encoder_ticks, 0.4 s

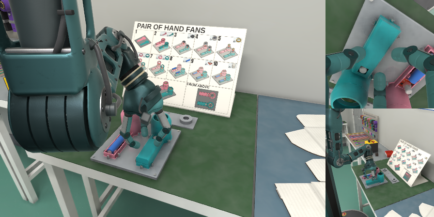R joints -48 -14 111 -41 -110 -77, 257 93 61, 2 -1 -100, -43 90 -2, 40, tips 0 -31 152, 23 14 152, -23 13 152. Torso joints 777. Base. Camera -22 -267 422, 59 62 -51, 72 -69 0
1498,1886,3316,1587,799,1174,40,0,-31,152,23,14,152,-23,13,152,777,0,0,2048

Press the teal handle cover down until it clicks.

1536,1880,3324,1593,818,1139,10,0,-11,152,13,7,152,-13,8,152,777,0,0,2048
